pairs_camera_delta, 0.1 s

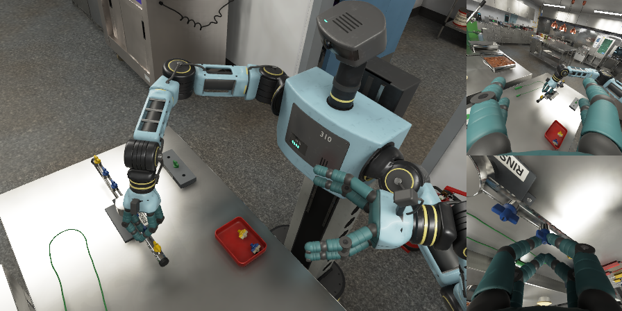R -230 193 890, -12 88 46, 98 18 -10, 3, tips 15 -9 130, 19 10 130, -19 6 130, -19 -3 130. L 134 89 558, -96 -8 27, 21 -83 52, 112, tips 19 66 131, 19 -66 131, -19 -66 131, -19 66 131. Base. Camera 1738, 6 -71 -70

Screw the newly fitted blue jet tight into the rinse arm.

R: position x=-1 y=+0 z=-2 rotation rx=-0.2 ry=+0.4 rz=+0.7 grip=-3 thumb thumb_x=+2 thumb_y=+17 thumb_z=-10 index index_x=-1 index_y=-26 index_z=-18 middle middle_x=+0 middle_y=-25 middle_z=-18 ring ring_x=+0 ring_y=+25 ring_z=-19 | L: position x=+0 y=+1 z=+0 rotation rx=+0.1 ry=+0.0 rz=+0.1 | base forward=+0 left=+0 turn_left=+0.0
